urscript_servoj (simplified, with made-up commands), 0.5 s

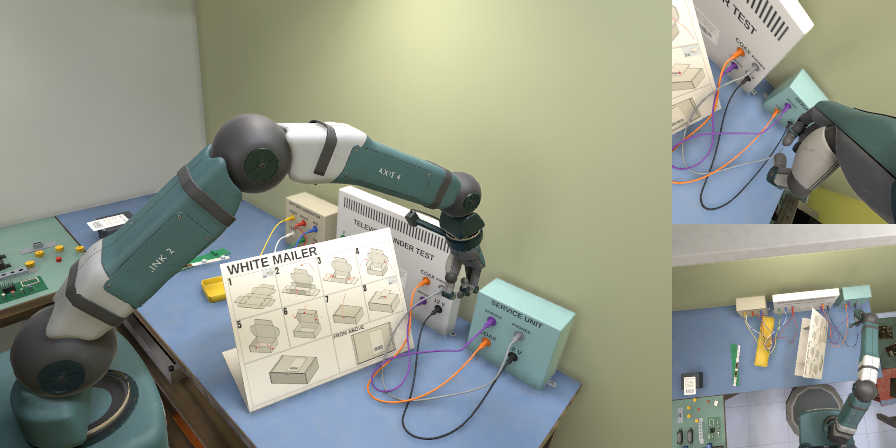R joints 17 40 71 48 -18, 674 -181 236, -29 -11 -95, 96 -3 -29, 7, tips 18 31 106, 18 62 108, 6 43 74. Torso joints 623. Base. Camera 25 -532 720, 61 67 -43, 75 -66 5
servoj([0.2932, 0.6988, 1.2434, 0.8317, -0.3192])
rq_move(237)
set_thumb([0.018, 0.031, 0.106])
set_index([0.018, 0.062, 0.108])
set_middle([0.006, 0.043, 0.074])
set_torso([0.623])
set_base([0.000, 0.000, 0.0000])

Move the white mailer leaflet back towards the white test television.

servoj([0.3209, 0.7286, 1.3086, 0.6434, 0.0183])
rq_move(236)
set_thumb([0.018, 0.031, 0.107])
set_index([0.017, 0.063, 0.108])
set_base([0.000, 0.000, 0.0002])
